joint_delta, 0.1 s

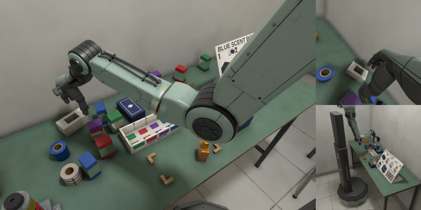R joints -16 12 89 -6 -64 10, 643 166 140, 0 0 -100, 99 13 0, 80, tips 19 6 149, 27 106 150, 5 106 150, -16 106 145. Torso joints 820. Base. Camera 85 312 631, 51 -51 -70, -70 -72 2

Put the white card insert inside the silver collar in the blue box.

R497507491498502504499t500500500i500500500m500500500r500500500 B500500500
